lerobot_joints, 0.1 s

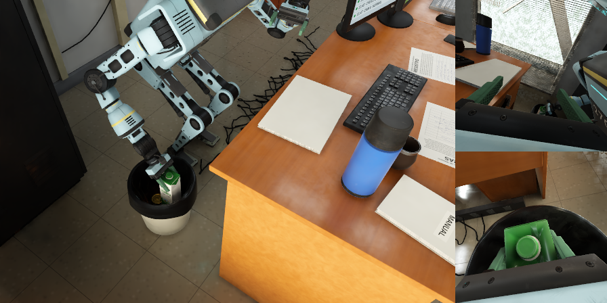R joints -11 30 4 96 -140 5 -12, 235 -437 319, 64 1 -76, 3 -100 1, 67. L joints 60 37 -5 143 -85 58 -13, 406 93 884, 21 -98 -7, -98 -21 7, 110. Torso joints 179. Camera 883 -1100 1573, -33 57 -75, 83 55 5
{"right_j1.pos": -11.5, "right_j2.pos": 30.0, "right_j3.pos": 4.1, "right_j4.pos": 96.1, "right_j5.pos": -139.8, "right_j6.pos": 5.4, "right_j7.pos": -11.8, "right_grip.pos": 61, "left_j1.pos": 59.6, "left_j2.pos": 36.6, "left_j3.pos": -5.4, "left_j4.pos": 143.4, "left_j5.pos": -84.6, "left_j6.pos": 57.9, "left_j7.pos": -12.9, "left_grip.pos": 100, "t1.pos": 179.3}

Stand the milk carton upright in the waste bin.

{"right_j1.pos": -7.3, "right_j2.pos": 31.0, "right_j3.pos": -0.6, "right_j4.pos": 89.3, "right_j5.pos": -138.5, "right_j6.pos": 1.3, "right_j7.pos": -12.4, "right_grip.pos": 54, "left_j1.pos": 59.5, "left_j2.pos": 36.6, "left_j3.pos": -5.3, "left_j4.pos": 143.4, "left_j5.pos": -84.5, "left_j6.pos": 57.9, "left_j7.pos": -12.9, "left_grip.pos": 100, "t1.pos": 179.4}
